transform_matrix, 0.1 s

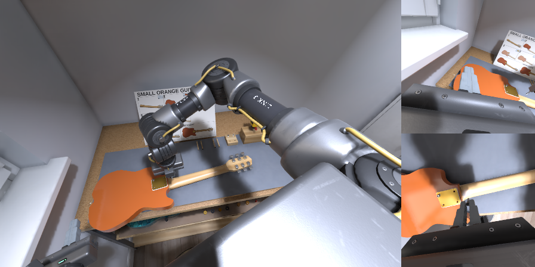R 457 -85 127, 9 -2 -100, -21 -98 0, 8. L 393 227 221, 97 -2 -26, -3 -100 0, 0. Base. Camera 119 -37 747, 58 -32 -75, -49 -87 0
right matrix: 0.975 -0.206 0.087 0.457 -0.205 -0.978 -0.022 -0.085 0.090 0.003 -0.996 0.127; gripper: 0.008
left matrix: 0.260 -0.025 0.965 0.393 -0.008 -1.000 -0.024 0.227 0.966 -0.001 -0.260 0.221; gripper: 0.000
base: 0.000 0.000 0.000

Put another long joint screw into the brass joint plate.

right matrix: 0.975 -0.204 0.090 0.454 -0.204 -0.979 -0.017 -0.056 0.091 -0.002 -0.996 0.122; gripper: 0.000
left matrix: 0.260 -0.026 0.965 0.393 -0.009 -1.000 -0.025 0.226 0.966 -0.002 -0.260 0.221
